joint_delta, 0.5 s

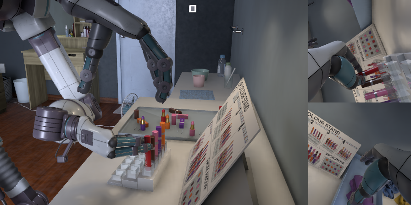R joints 112 75 -80 129 -116 75 -123, 622 -309 332, 0 0 -100, 100 0 0, 119, tips 21 -14 152, 30 130 154, 6 130 155. L joints 45 13 -70 115 -56 -78 -8, 599 -96 125, 80 57 -18, -59 80 -12, 2, tips 22 -42 153, 24 -74 155, 9 -54 83. Torso joints 475. Base. Camera 793 -796 462, -22 93 -30, 97 23 0

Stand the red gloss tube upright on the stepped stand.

R500500500500500500500500 L500493502488518496479498t501495499i501505499m500500500 B500500500
